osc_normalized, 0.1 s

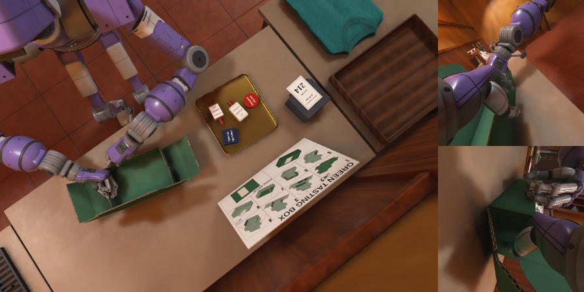R 551 -115 48, 89 0 -45, 1 100 1, 0, tips 14 39 123, 23 50 125, 6 50 124, -10 43 55. L 434 -26 58, 5 -22 -97, -22 95 -23, 40, tips 15 -19 124, 24 -75 125, 6 -74 125, -10 -40 66. Base. Camera 711 245 1179, -14 6 -99, 42 91 0

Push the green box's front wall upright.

[0.000, 0.000, 0.000, 0.000, 0.000, 0.000, 0.99, 0.000, 0.000, 0.000, 0.000, 0.000, 0.000, 0.000, 0.000, 0.000, 0.000, 0.000, 0.000, -0.004, 0.006, 0.001, 0.000, 0.000, 0.000, 0.15, 0.000, 0.000, 0.000, 0.000, 0.000, 0.000, 0.000, 0.000, 0.000, 0.000, 0.000, 0.000, 0.000, 0.000, 0.000]
